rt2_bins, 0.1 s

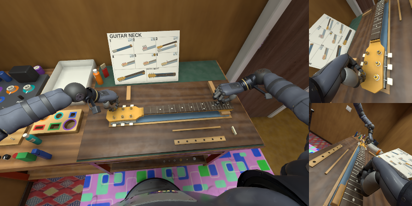R 469 -396 930, -7 34 -94, 9 94 33, 0, tips 21 44 80, 17 50 125, 6 43 75, -10 40 66, -22 39 60. L 530 134 923, 0 1 -100, -56 83 0, 1, tips 16 -35 124, 16 -57 125, 7 -44 67, -10 -40 59, -21 -39 54. Base. Head -9 54. Camera 122 -11 1492, 58 -9 -81, -16 -99 0

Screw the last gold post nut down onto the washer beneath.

0 128 128 128 128 128 128 254 128 128 128 128 128 128 128 128 128 128 128 128 128 128 128 128 128 128 128 127 98 255 128 128 128 128 128 128 128 128 128 128 127 127 128 127 127 128 128 128 128 128
